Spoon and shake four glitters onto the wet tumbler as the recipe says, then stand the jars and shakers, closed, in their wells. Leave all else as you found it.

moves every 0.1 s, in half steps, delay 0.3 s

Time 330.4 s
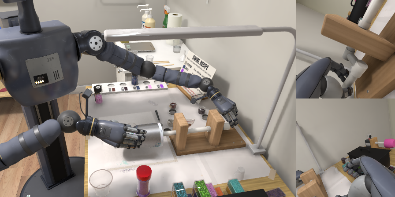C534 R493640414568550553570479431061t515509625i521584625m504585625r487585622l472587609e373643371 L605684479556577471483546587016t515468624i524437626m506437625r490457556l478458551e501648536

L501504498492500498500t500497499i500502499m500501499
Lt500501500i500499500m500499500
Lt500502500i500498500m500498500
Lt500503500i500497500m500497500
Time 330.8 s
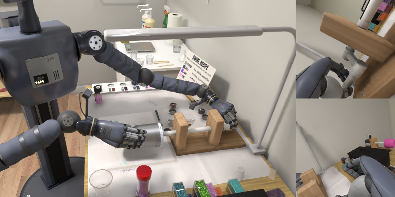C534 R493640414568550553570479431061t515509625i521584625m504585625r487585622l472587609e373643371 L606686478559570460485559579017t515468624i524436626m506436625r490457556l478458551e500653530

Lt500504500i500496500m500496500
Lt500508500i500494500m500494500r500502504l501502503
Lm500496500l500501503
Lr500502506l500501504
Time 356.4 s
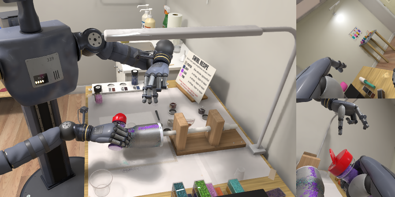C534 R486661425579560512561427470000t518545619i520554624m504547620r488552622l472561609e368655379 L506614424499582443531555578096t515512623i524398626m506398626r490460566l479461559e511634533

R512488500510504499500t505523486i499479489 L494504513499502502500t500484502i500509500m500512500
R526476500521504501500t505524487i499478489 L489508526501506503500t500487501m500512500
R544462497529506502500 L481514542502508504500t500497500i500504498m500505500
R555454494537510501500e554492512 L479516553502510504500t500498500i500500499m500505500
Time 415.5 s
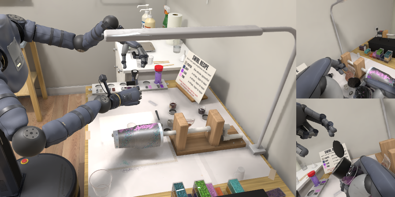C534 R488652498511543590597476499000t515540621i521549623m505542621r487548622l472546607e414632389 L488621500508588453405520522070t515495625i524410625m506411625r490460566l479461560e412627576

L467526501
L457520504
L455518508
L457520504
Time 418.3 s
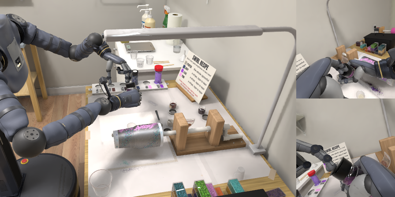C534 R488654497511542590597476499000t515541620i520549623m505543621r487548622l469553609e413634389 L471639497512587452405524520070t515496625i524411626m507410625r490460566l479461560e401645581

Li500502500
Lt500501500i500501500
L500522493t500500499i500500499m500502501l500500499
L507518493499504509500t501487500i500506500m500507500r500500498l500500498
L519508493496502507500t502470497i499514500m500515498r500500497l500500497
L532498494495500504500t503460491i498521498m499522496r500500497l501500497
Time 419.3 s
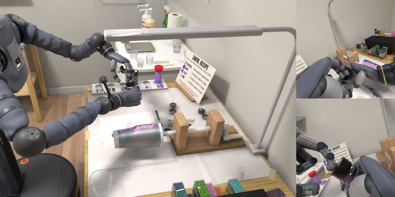C534 R489653498511542590597476499000t516541620i520549623m505543621r487548622l470553609e414633390 L477636496512585448405525519023t517466621i523429624m506427623r490460564l479461557e403643579

L514490499i500499500m500496501
L506494501i500504500m500499500
L502498501m500502500
hold
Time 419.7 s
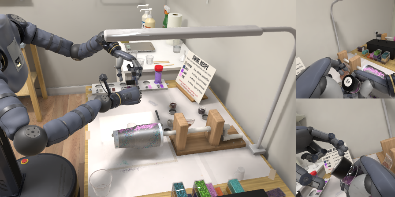C534 R488652498511543590597476499000t516541620i521549623m505543621r487548622l471552609e414632389 L483633496513583446405527518065t515492624i524410626m506412626r490460566l478461559e406641577

Li500501500m500501500
R500500500501500498500t504527486i499483491m500499499l501499500 L498502499
R499500502502498497500t503525488i499484492 L499504497
R499500502502496497500t503524488i499485492l501499500 L501510494
R499498502503498495500t503524489i499485493 L504518490
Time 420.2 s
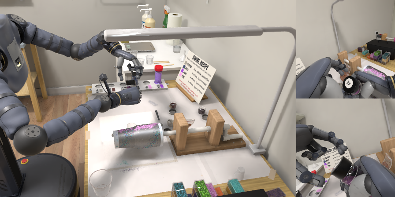C534 R488652498511542590597476499000t516541620i520549623m505543621r487548622l470552609e414632390 L483633496513583446405526518063t515492624i524414626m506414626r490460566l478461559e406641577

R499500502502498497500t503523489m501500500l502498500 L505520489e498504496
R499500502 L504516490
Rt502522490i498486493 L500508496
Rl502497499 L498504499
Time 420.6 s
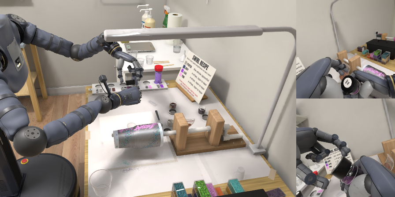C534 R488652499511541591596473500000t516541620i521550623m504543620r487548622l470553609e413634390 L484636494513583446405526518063t515492624i524414626m506414626r490460566l478461559e405642576

hold
Rm499499500 L500500500t500495500i500504500m500505500
hold
Lt500495500i500505500m500505500
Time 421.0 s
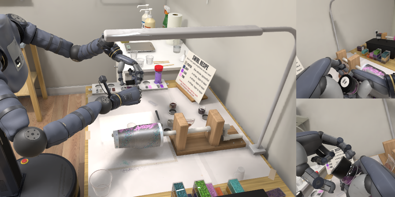C534 R488652499510540591596473501000t516541620i520550623m505544621r487548622l470551609e413634390 L484638493513583446405526518063t515492624i524414626m506414626r490460566l478461559e405642575

Lt500496500i500505500m500505500
Lt500496500i500505500m500505500
Lt500496500i500505500m500506500
Lt500496500i500506500m500506500
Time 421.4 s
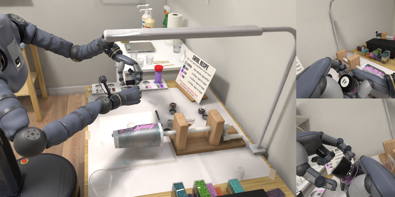C534 R488652499510540591596473501000t516541620i520550623m504543621r487548622l470551609e413634390 L484638493513583446405526518053t515487624i524419626m506420626r490460566l478461559e405642575

Lt500496500i500506500m500506500
Lt500496500i500506500m500501500
Lt500496500i500506500m500500499
Lt500493499i499504499m500506498
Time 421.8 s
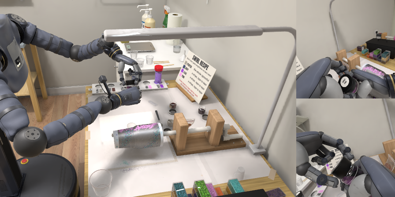C534 R488652499510540591596473501000t516541620i520550623m504543621r487548622l470551609e413634390 L484638493513583446405526518041t515482624i524426626m506426626r490460566l478461559e405642575

Lt501481495i498509497m500512496r500500498l500500498
Lt502475493i498513496m500514495r500500497l501500497
Lm500513496
Rt501522490l502499500 Li499513497m500514496r500500497l501499498
Lr500500497l501499498
Ll500500498
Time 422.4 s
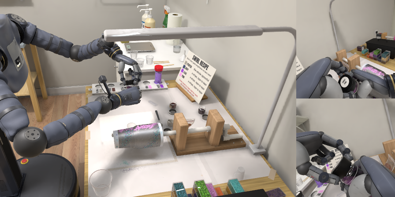C534 R488652499510540591596473501000t516541620i520550623m504543621r487548622l470551609e413634390 L484638493513583446405526518035t515479624i524429625m506428625r490460563l479461557e405642575

Rt501516494i500490496 Lr500500497l500500498
Rt500505499i500497499l501499500
R500500500t500499500i500501500m500501500r500501500l500501500 Lm499514496r500499497l500499498
Rt499499500i499502500m500503501r500503500l499502500
Rt499498500i500503500m500505501r500504500l501502499
Rt499497500i500505500m499506501r500506500l501506500 Lr499499499l500499499
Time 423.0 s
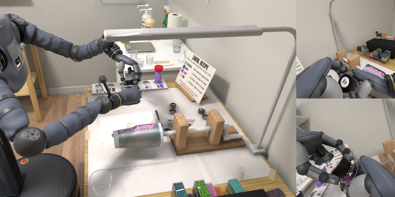C534 R488652499510540591596473501000t516539621i521551624m504543621r487548622l469552610e413634390 L484638493513583446405527518035t515479624i524430625m506428625r491460558l479460553e405642575

Rt499484502i500518501m499522502r500520501l504525499
Rt499479503m500520503r500517500l503520500
Rt499484502i500512501m500516502r501510499l502510500 Lr500498499
Rt500497501m500508501r500506499l501502500
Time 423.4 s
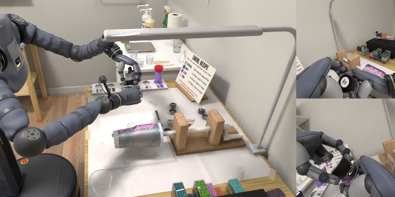C534 R488652499510541591596473501019t515528622i521564624m503559623r487563622l470569610e413634390 L484638493513583446405526518035t515479624i524430625m506429625r490458557l478458551e405642575

Rt500504501
hold
Rt500497500i500506500m500506500r500507500l500505500
Rt500488500i500514501m500514501r500514500l501510500
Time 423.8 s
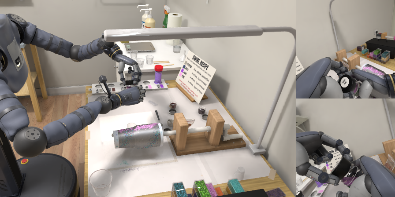C534 R488652499510541591596473501035t515520625i521571625m504571625r487571621l472575609e413634390 L484638493513583446405526518035t515479624i524430625m506429625r490457556l478458551e405642575

Ri500512500
hold
Rl500504500
hold
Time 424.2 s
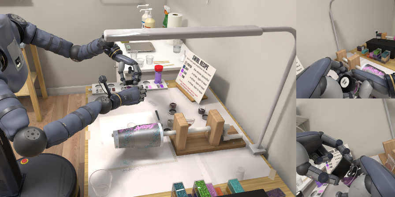C534 R488652499510541591596473501056t515512625i521583626m503583626r487584621l473583610e413634390 L484638493513583446405526518035t515479624i524430625m506429625r490457556l478458551e405642575

L499500502
R499496495 L500502507
R498492485 L502506515
R497486470 L503512530
R496482460 L503518544500498500500
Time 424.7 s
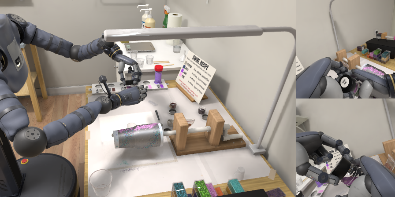C534 R488651498510540591596473501061t515509625i521585625m503585626r487585621l473588609e413634390 L484638494513583446405527518035t515479624i524430625m506429625r490457556l478458551e405642576

R493482461 L507522558501492503500
R495484466 L511526570503484507500
R497490477 L514528584505472510500
R499494490 L517528595509462512500
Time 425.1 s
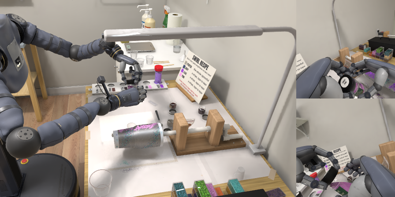C534 R487648491510541591596473501061t515509625i521585625m503585626r487586621l473587609e410629384 L485642503514583446405526516035t515479624i524430625m506429625r490457556l478458551e402644581

R499498497 L520530601511456516500
L521532604511452516500t503472492i498514496m500515495
L522530602511452516500t504469490i497516496m500516494e497488520
L520530601513454517500t504465488i497518495m500518493
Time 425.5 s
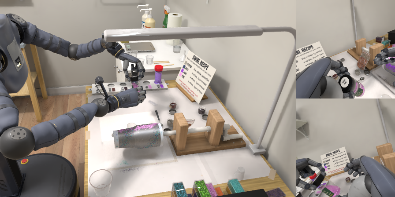C534 R487647488510541591596473501061t515509625i521585625m503585626r487586621l473587609e409627382 L489649523518588456402516491035t515479624i524430625m506429625r490457556l478458551e398645587

L522530602513454517500
L522530602511452516500t503469490i498516495m500516494
L522530602511452516500t503466488i498518495m499518494
L523530601513452517500
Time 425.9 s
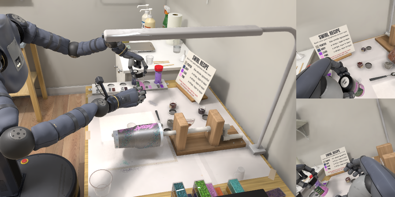C534 R487647488510541591596473501061t515509625i521585625m503585626r487586621l473587609e409627382 L494656547520593471410506457034t516479624i524430625m506429625r490457556l478458551e398642590

L523530601513454517500
L523532601511454516500
L523530596511454516500e531462479
L521526588509460515500
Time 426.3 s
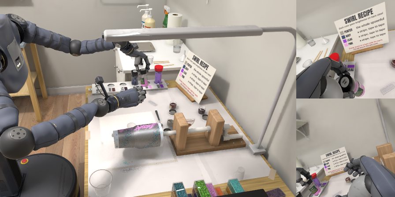C534 R487647488510541591596473501061t515509625i521585625m503585626r487586621l473587609e409627382 L499663570515598485431500428034t516479624i524430625m505429626r490457556l478458551e402639588

L516518566508470510500
L509510538506480506500
L504504516
Lt502474492i498514496m501514495
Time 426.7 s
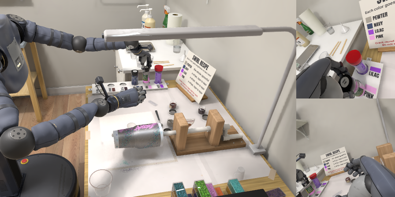C534 R487647488510541591596473501061t515509625i521585625m503585626r487586621l473587610e409627382 L503669589508600495455499411034t516478624i524430625m505429626r490457556l478458551e408631583

Lt501476494i498513497m501513496
hold
hold
L500498500
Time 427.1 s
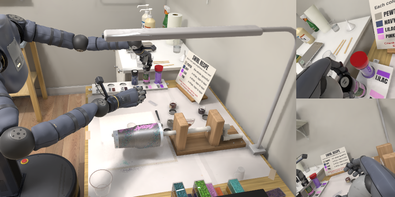C534 R487647488510541591596473501061t515509625i521585625m503585626r487586621l473587610e409627382 L504670592507600497458500409035t515479624i524430625m506429626r490457556l478458551e410629582

L500500500502500501500
L502506501
L503510499501500503500
L503510499501500503500
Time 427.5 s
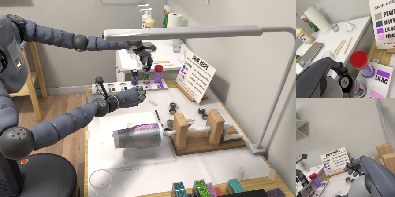C534 R487647488510541591596473501061t515509625i521585625m503585626r487586621l473587609e409627382 L504670592506600497458500409035t515480624i524430625m506429626r490457556l478458551e410629582

L501510498
L500510500
L499510502501500503500
L500510500
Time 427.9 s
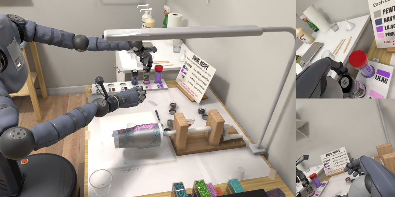C534 R487647487510541591596473501061t515509625i521585625m503585626r487586621l473587609e409627382 L504672592505600498458500409035t515480624i524430625m506429626r490457556l478458551e410629580

L500512500
L500512500
L500510500t503474493
L500506500
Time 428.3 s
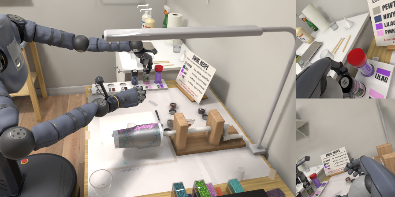C534 R487647488510541591596473501061t515509625i521585625m503585626r487586621l473587609e409627382 L504675592504600498458500409035t515480624i524430625m506429626r490457556l478458551e411629579

hold
hold
Lt502482496i498509498m500509497
Lt500495499i499503499m500503499
Lt500501500i500499500m500499500
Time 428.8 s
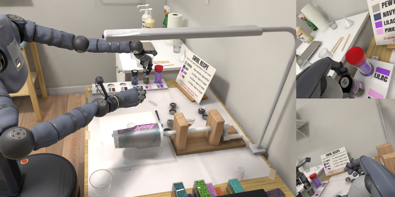C534 R487647488510541591596473501061t515509625i521585625m503585626r487586621l473587609e409627382 L504676592504600498458500409035t515480624i524430626m507429626r490457556l478458551e411629578

Lt500502500i500498500m500498500
Lt500503500i500497500m500497500
Lt500504500i500495500m500495500
Lt500509500i500488500m500489500r500501502l500500503
Lt500506500i500490500r500502506l500501504
Li500494500m500495499r500501504l501502506
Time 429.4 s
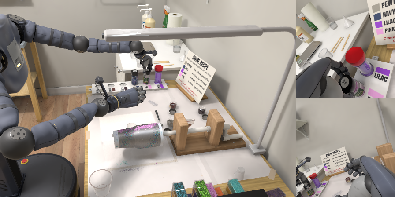C534 R487647488510541591596473501061t515509625i521585625m503585626r487586621l473587609e409627382 L504676592504600498458500409043t515484624i524426626m506425626r490457556l478458551e411630578

Lr500501506
L500498500r500501505l500500502
L500490500r500502503l500500502
L500478500r500500502
